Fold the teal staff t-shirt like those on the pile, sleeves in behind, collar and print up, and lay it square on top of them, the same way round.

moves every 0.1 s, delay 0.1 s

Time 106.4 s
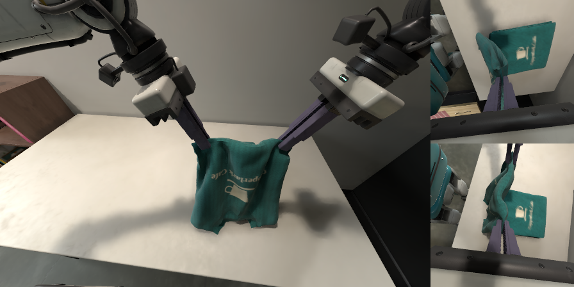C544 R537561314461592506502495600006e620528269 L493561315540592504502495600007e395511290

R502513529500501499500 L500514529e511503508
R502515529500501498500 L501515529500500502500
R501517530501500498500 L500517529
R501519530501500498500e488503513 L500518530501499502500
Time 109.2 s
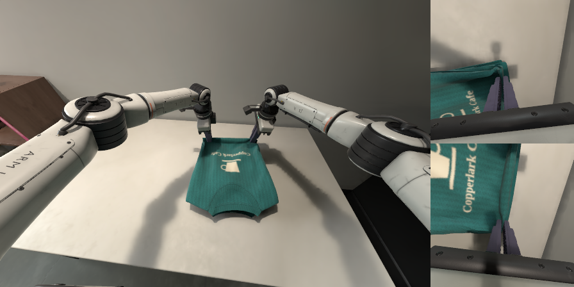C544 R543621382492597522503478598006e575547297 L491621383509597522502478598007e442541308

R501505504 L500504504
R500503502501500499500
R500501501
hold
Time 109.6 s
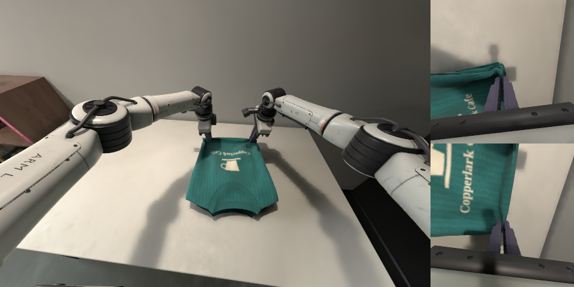C544 R543623384494597525502475597007e574548297 L491623385508597524503476597007e444543308

hold
R500495496499500500500 L499496497
R499489492498500500500 L499490492499500500500
R499485489498501500500 L498485489498500500500
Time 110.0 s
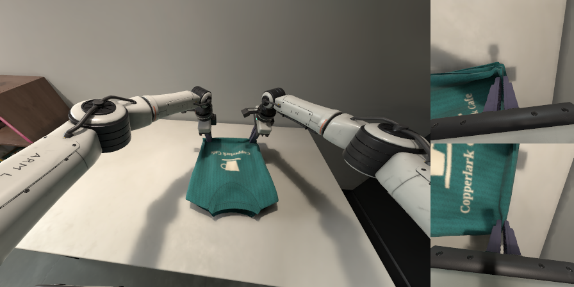C544 R543622383494597524502476597006e575548297 L490622384508597524503476597007e443542308

R499483487498500500500 L498483487497500500500
R499482486497500500500 L499483485497500500500
R498482484497500500500 L499481484497500500500
R497480482497500500500 L498480482497500500500
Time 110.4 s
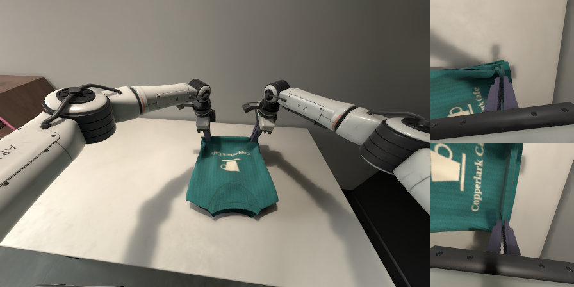C544 R543615377494598521502479598006e581544296 L490615379508597521502479598007e437536308

R498479481497500501500 L497479481497500500500
R497477480 L497477480e486480498
R497476477498500500500 L497475478498500501500
R497474475 L497474475498500501500
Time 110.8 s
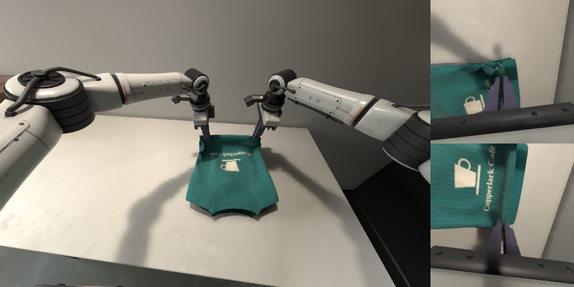C544 R542606369493598518503482598006e588539294 L489606371508598518502482598007e430528307

R496473474498500500500 L496473474498500500500
R496472473498500500500 L495473472498500500500
R495472472498500500500 L496472471498500500500
R495472470497500500500 L496472471498500500500
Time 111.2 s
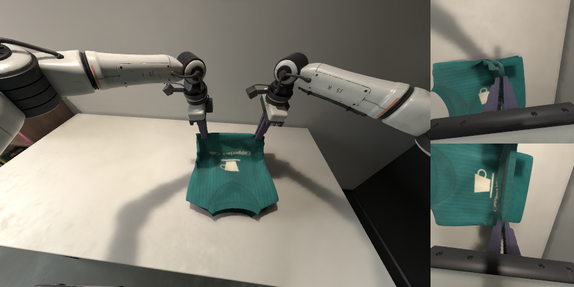C544 R540594358494598517503484599006e595533291 L487594359507598516503484599007e422519304

R495472470e511484492 L495472470497500500500
R495474470498500500500e509484493 L495474470
R495475470498500500500 L495475470498500500500
R496477470 L495477470
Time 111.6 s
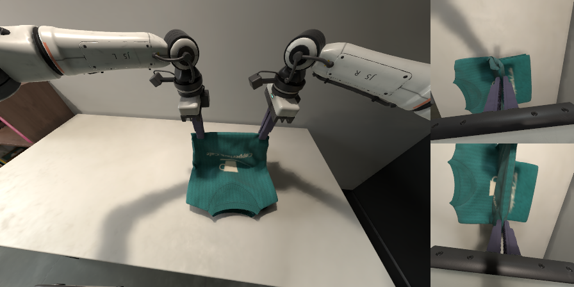C544 R538582345494599514503486599006e599528287 L485582346508599514502486599007e414512300

R495478470 L495477470
R495478470 L495478470
R495479471 L495479471
R495480472 L495480471
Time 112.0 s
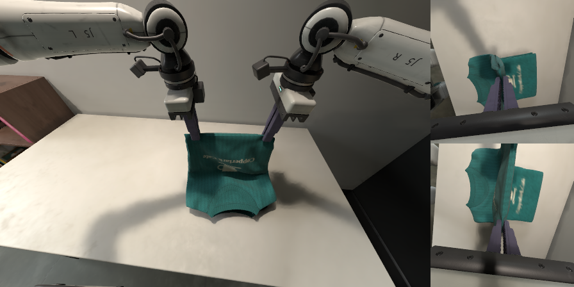C544 R536572331494599514503486599006e603523284 L483572333508599513502486599007e408507296

R496481472 L496481472
R495482472 L496482472499500501500e494487489
R495482473 L496483473e494487489
R496484474 L495484474e493490490
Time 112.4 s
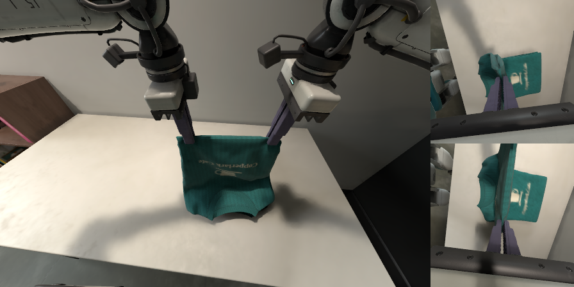C544 R534563319494599514503486599006e605518282 L481563320508599513502487599007e404501291

R496485475 L495485475e493492491
R496486476 L496486476e494492491
R496487477 L496487477
R496489478 L496488478
